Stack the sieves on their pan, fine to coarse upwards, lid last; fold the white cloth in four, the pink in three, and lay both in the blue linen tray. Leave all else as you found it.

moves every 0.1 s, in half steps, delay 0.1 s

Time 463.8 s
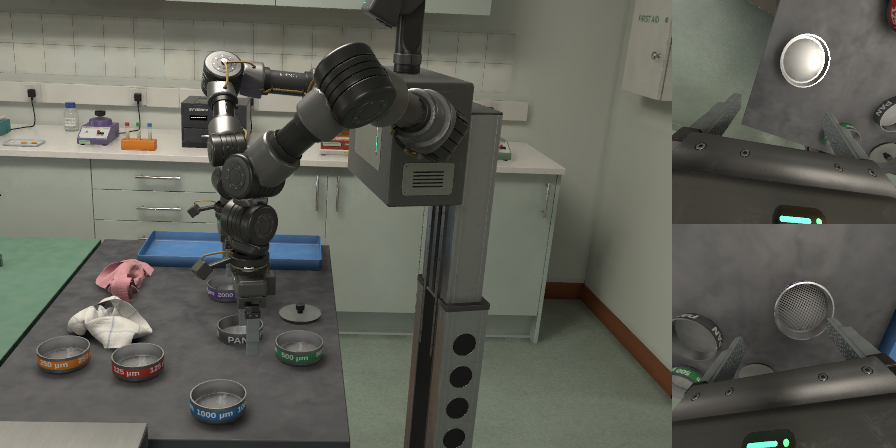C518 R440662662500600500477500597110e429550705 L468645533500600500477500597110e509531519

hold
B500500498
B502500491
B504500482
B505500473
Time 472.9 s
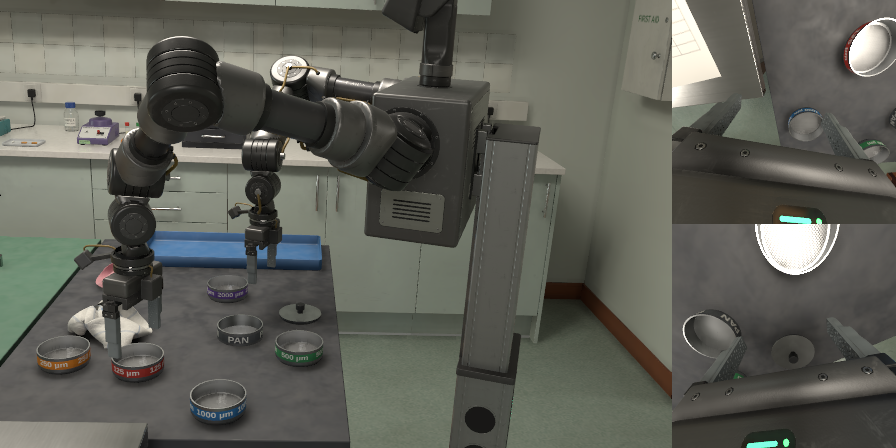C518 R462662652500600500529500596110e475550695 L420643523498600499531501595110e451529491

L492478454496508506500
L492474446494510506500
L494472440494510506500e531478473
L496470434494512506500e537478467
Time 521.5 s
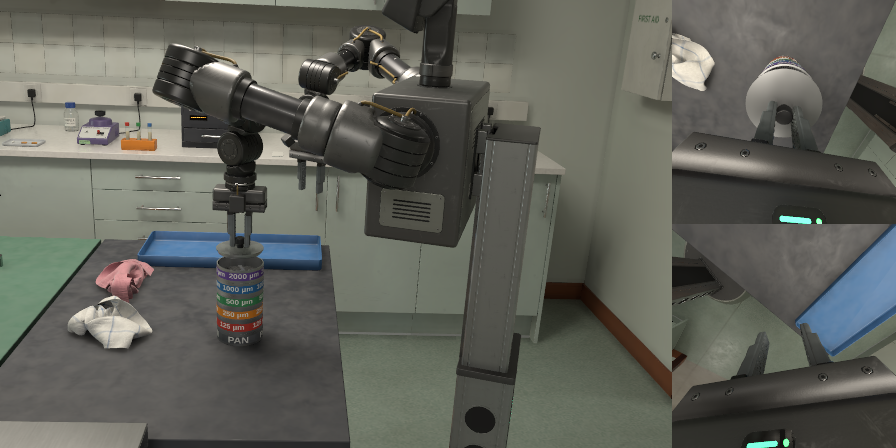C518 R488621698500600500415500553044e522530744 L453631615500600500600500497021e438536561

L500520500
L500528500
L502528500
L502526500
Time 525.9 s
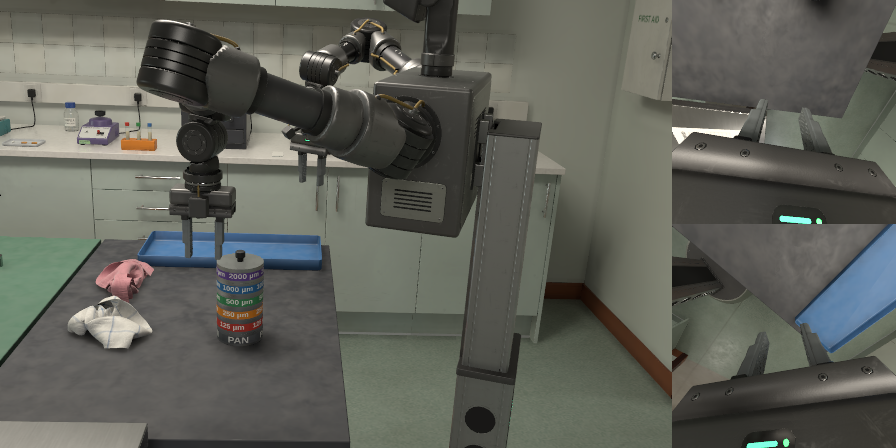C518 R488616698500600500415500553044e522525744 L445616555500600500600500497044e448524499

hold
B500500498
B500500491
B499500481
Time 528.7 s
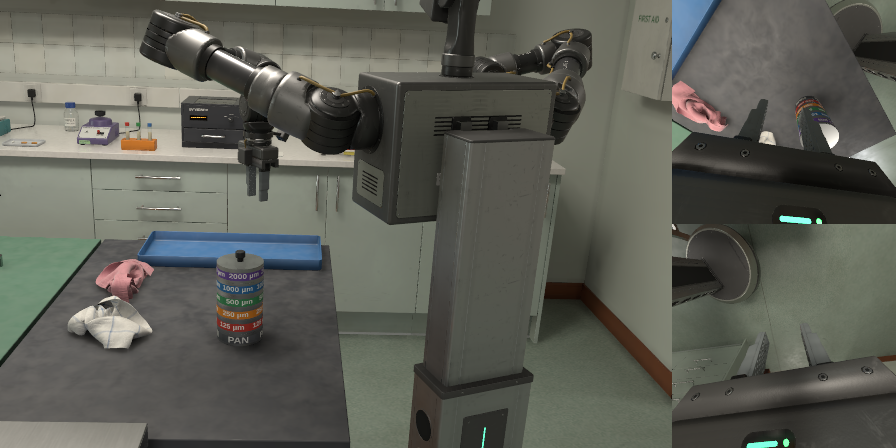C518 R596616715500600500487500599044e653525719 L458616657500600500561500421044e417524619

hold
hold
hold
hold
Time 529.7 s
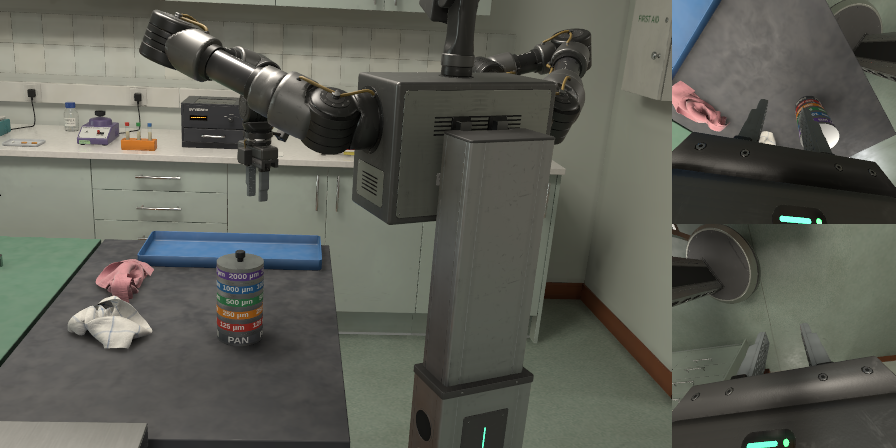C518 R596616716500600500486500599044e653525719 L458616658500600500561500421044e416524619

L476514493500514500500
L454526488500528500500
L433536481500540500500
L419544477500548500500
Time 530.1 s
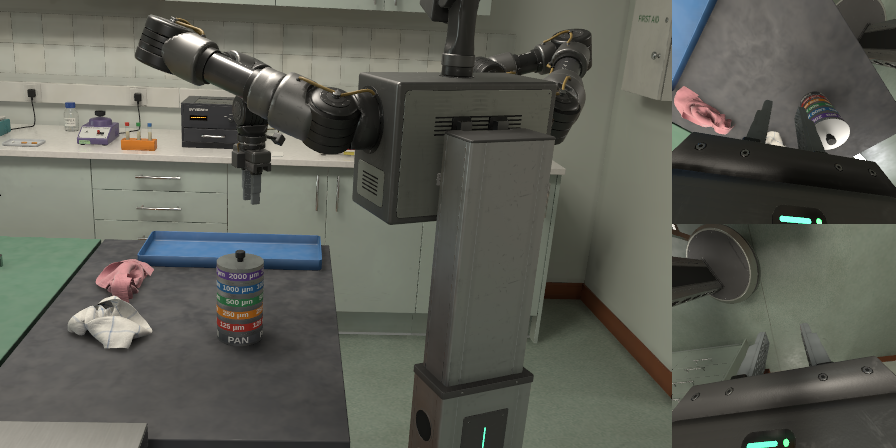C518 R596616716500600500487500599044e653525719 L451620656500600500548500412032e412529612

L409550475500554500500
L407552473502558500500e478536435
L407554475502560500500
L409550477500558502500
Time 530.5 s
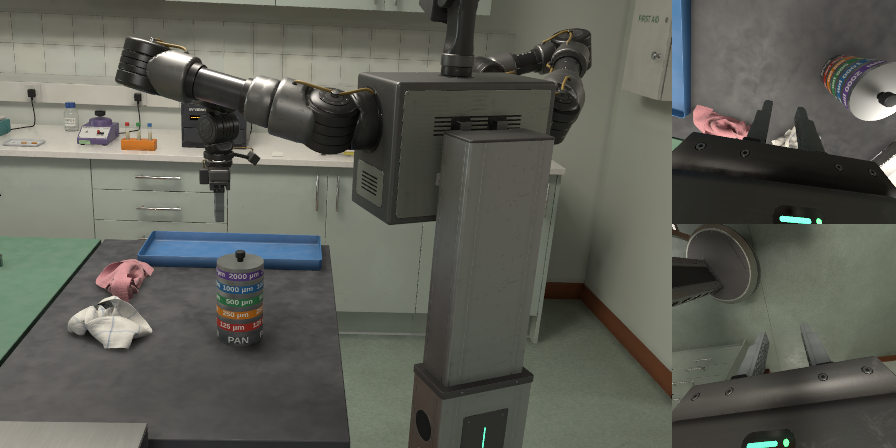C518 R596616716500600500486500599044e653525719 L433629651501600500515500401032e408536602

L407552475500558502500e488546454
L407552475502558502500e491546460
L407552475502558502500e493546464
L407552475500558502500
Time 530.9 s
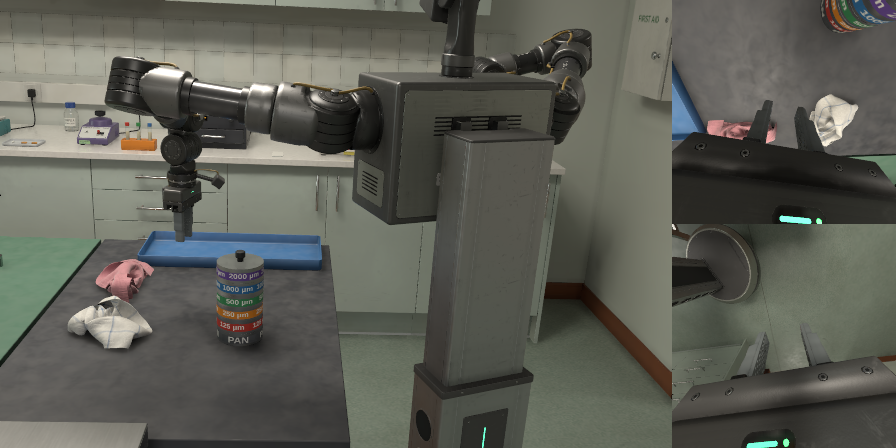C518 R596616716500600500487500599044e653525719 L411642645500600500467500406032e405548590

L409552477500558500500e496534488
L409552477502558500500
L407552477502558502500
L407552477502558502500e499530516
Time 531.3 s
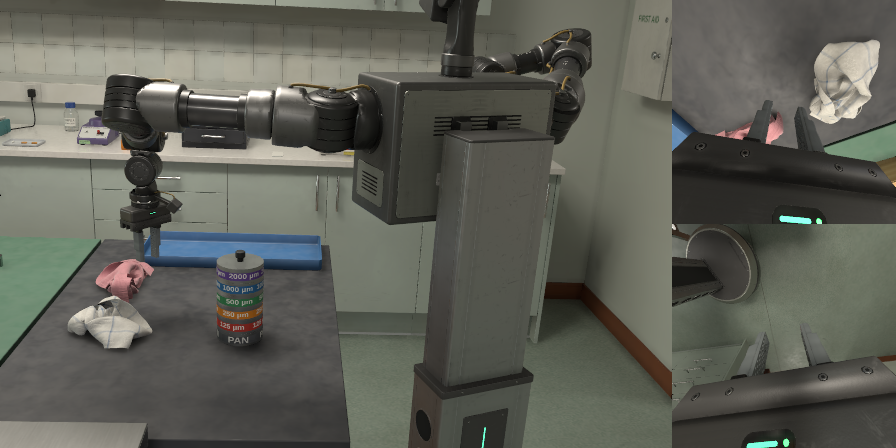C518 R596616716500600500486500599044e653525719 L390654639501600500430500428032e404554589

L409550479500558500500e503536530
L415546481500554502500e503538536
L426540485502546502500e505536536
L448530490502532500500e507528532
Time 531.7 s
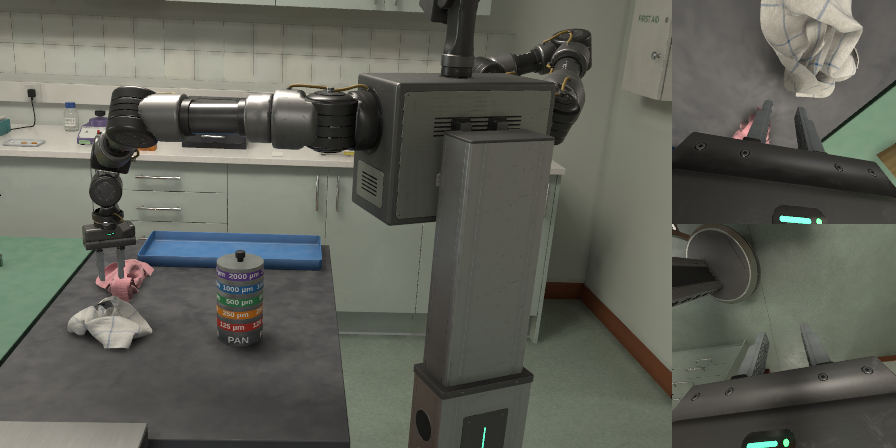C518 R596616716500600500486500599044e653525719 L371665634500600500408500462032e405562596

L470518495500520502500e505524520
L488506500500510502500e502512510
hold
hold
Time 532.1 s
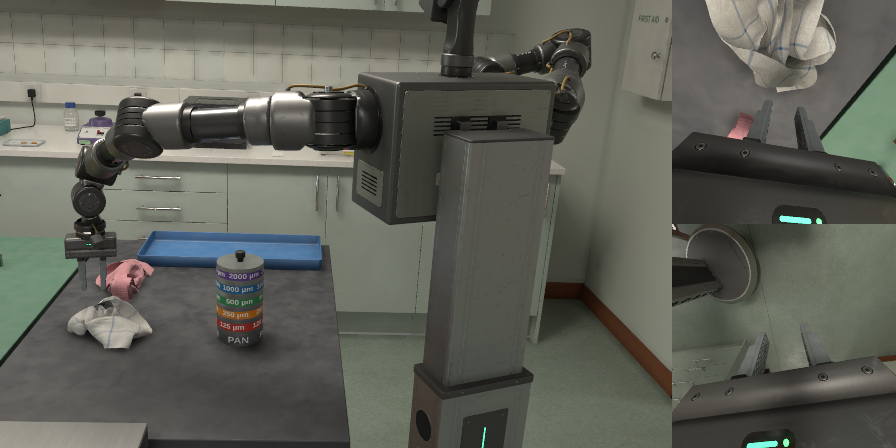C518 R596616716500600500486500599044e653525719 L365668633500600500403500474032e406565599

hold
L500504502500496500495
L500510502500492500500
L502516502500484500500
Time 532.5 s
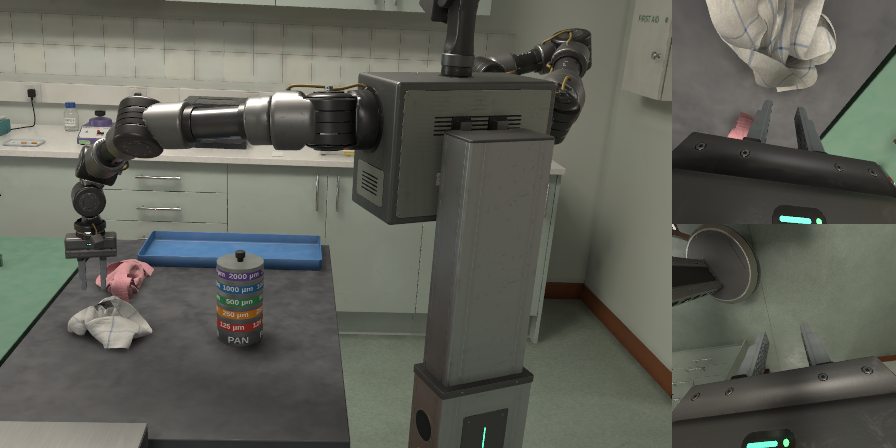C518 R596616716500600500486500599044e653525719 L365669633500600500404500472032e406566600

L502522502500478500500
L502528502500474500500
L502530502502470500500
L502524500502476500500
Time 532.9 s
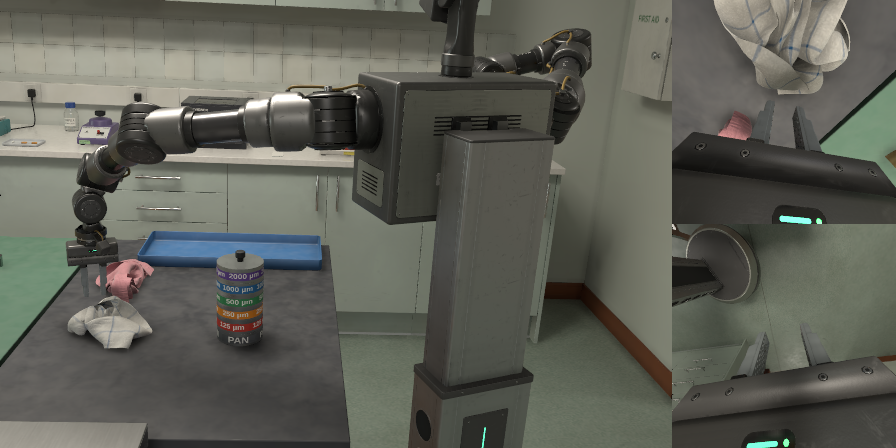C518 R596616716500600500486500599044e653525719 L366673634500600500409500459027e407569601

L502522500500486500500
L500534502
L500544500500498500500
L500540500
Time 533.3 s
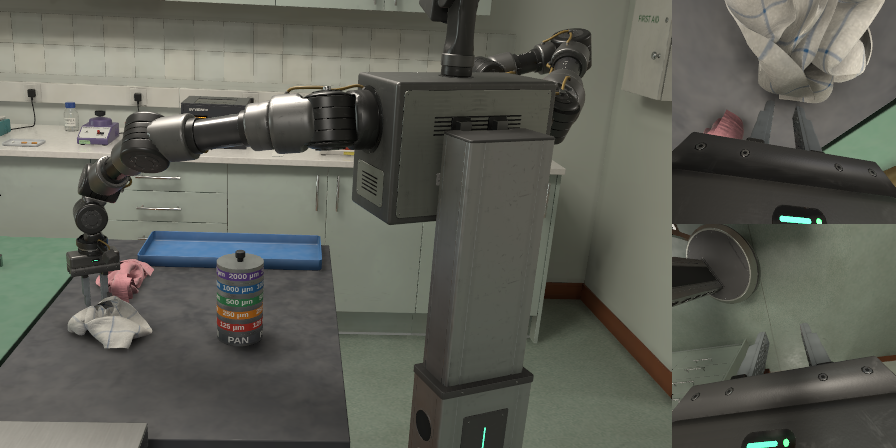C518 R596616716500600500486500599044e653525719 L366681634500600500415500448027e409577605

L500530500500500500495
L500516500
L502508500500500500494
hold
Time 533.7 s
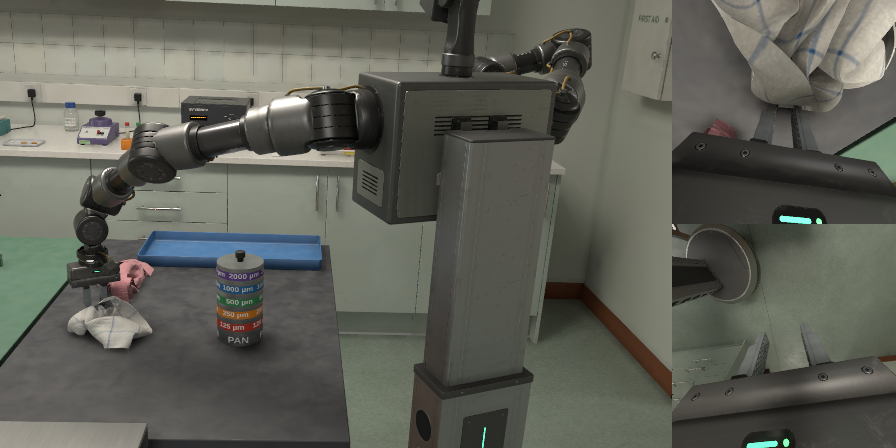C518 R596616716500600500486500599044e653525720 L366685634500600500415500447017e410580607

L500508500500502500494
hold
L500508500502500498495
hold
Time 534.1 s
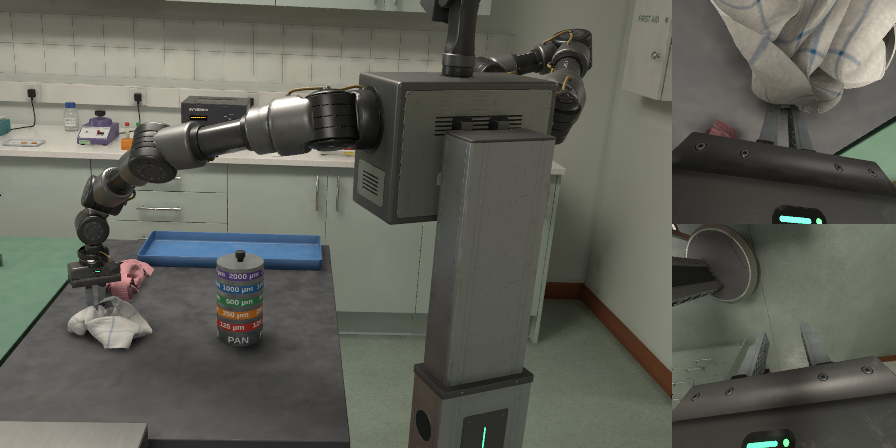C518 R596616716500600500486500599044e653525719 L366685634499600500415499447009e410580607

L500508500
hold
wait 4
L500496500
L500480500
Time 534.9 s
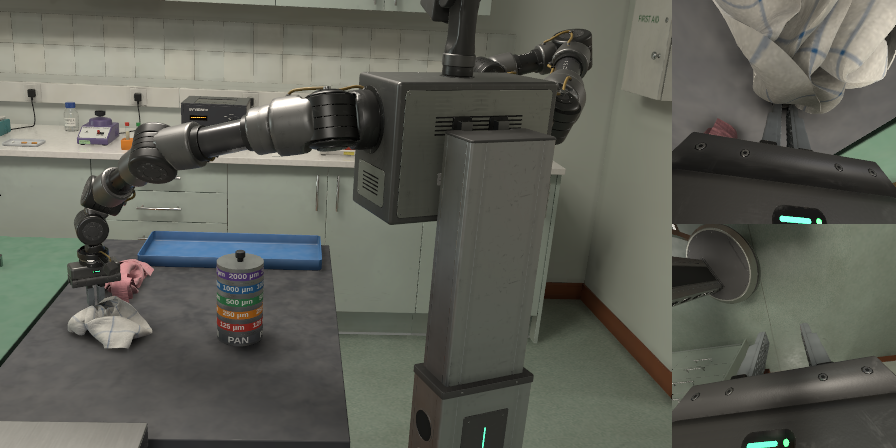C518 R596616716500600500486500599044e653525719 L366685634500600500415500447008e410579607

L498450500500500500495
L500420500
L508402502500498500500
L516394505500496500500
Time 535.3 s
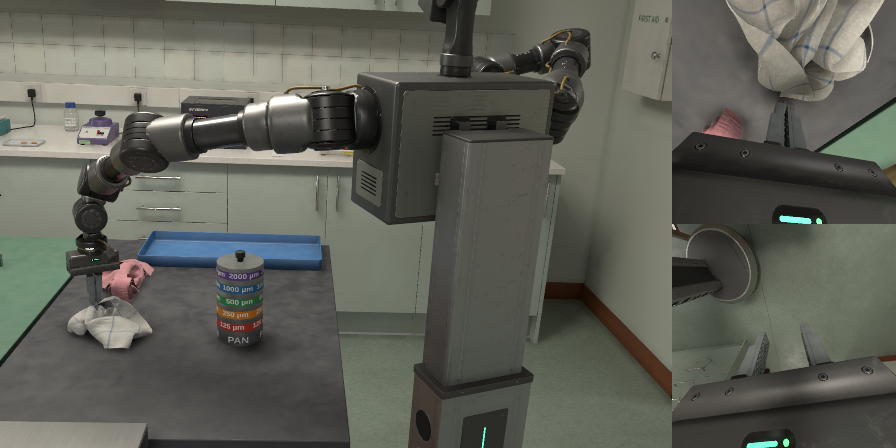C518 R596616716500600500486500599044e653525719 L365673634500600500415500447000e406568599

L514428505
L506476502
hold
L498502500500500500522
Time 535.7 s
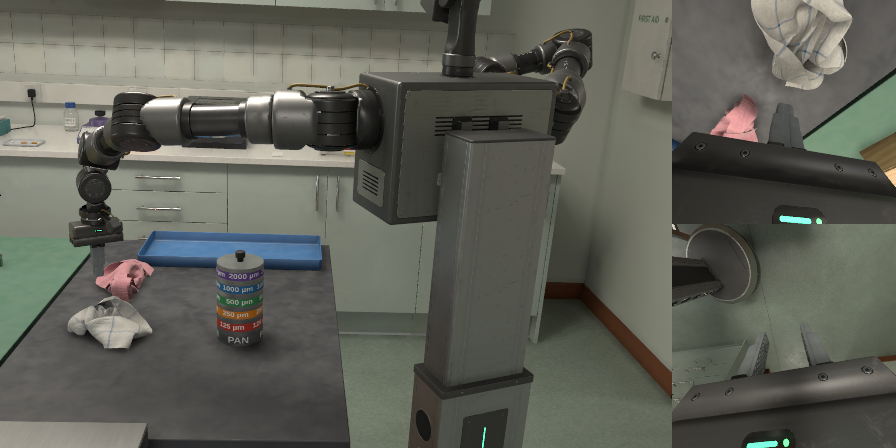C518 R596616715500600500487500599044e653525719 L368660635500600500416500446000e405562595

L500500496500498500500
L500500492500494500500
L501502482502488498500
L499504472502482498500
